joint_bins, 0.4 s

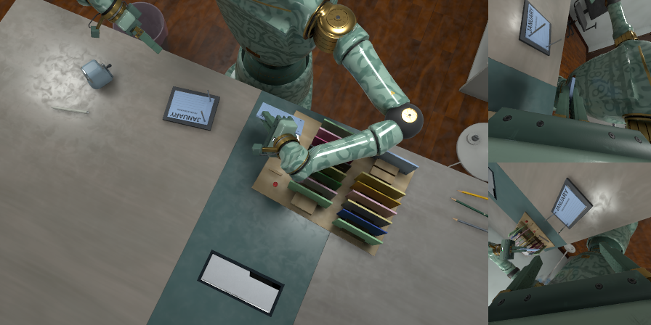R joints 86 65 -48 122 -89 103 -138, 415 -189 985, -12 62 -77, -28 -77 -57, 110. L joints 105 72 -93 111 -58 96 -62, 397 212 940, -43 -78 -46, -68 -6 73, 4. Torso joints 184. Base. Camera 765 429 1991, -20 -17 -96, -59 81 -2

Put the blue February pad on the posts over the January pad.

128 128 128 128 128 128 128 255 113 70 124 100 166 94 159 0 128 128 128 128
